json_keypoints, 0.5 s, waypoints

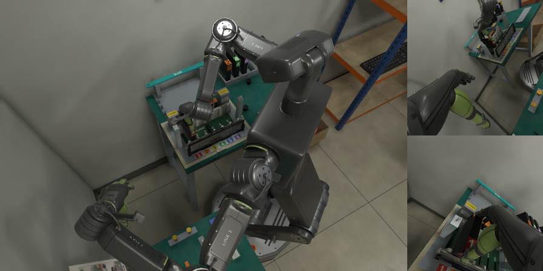R 403 12 128, 2 4 -100, 84 -54 0, 96, tips 15 -11 123, 21 105 124, 4 102 125, -12 97 121, -27 96 106. L 344 447 271, -1 -1 -100, -49 87 -1, 96, tips 15 12 123, 21 -106 124, 4 -106 125, -13 -107 122, -28 -104 102. Base. Camera -20 566 1136, 28 -45 -85, -87 -49 -2
{"right": {"points": [400.5, 7.8, 248.1, 354.5, 43.9, 128.3, 451.8, -19.2, 128.1], "thumb": [14.7, -10.8, 123.4], "index": [21.0, 104.6, 124.5], "middle": [4.1, 102.0, 125.4], "ring": [-12.4, 96.9, 121.5], "little": [-27.1, 96.1, 106.5]}, "left": {"points": [345.3, 448.9, 391.0, 315.7, 497.8, 270.6, 372.7, 396.8, 271.4], "thumb": [15.1, 12.0, 123.1], "index": [21.1, -105.7, 124.2], "middle": [4.0, -106.2, 125.3], "ring": [-12.6, -106.9, 121.5], "little": [-28.2, -104.4, 102.2]}, "base": [0.0, 0.0, 0.000]}

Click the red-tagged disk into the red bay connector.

{"right": {"points": [399.3, 6.8, 238.9, 356.8, 38.9, 119.4, 444.4, -17.7, 118.5], "thumb": [16.7, 39.1, 124.7], "index": [20.1, 78.6, 128.5], "middle": [3.9, 87.1, 125.5], "ring": [-12.4, 96.7, 121.5], "little": [-27.4, 97.7, 106.2]}, "left": {"points": [345.7, 448.8, 391.1, 315.8, 497.6, 270.8, 372.8, 396.6, 271.5]}, "base": [-0.2, 0.1, 0.000]}
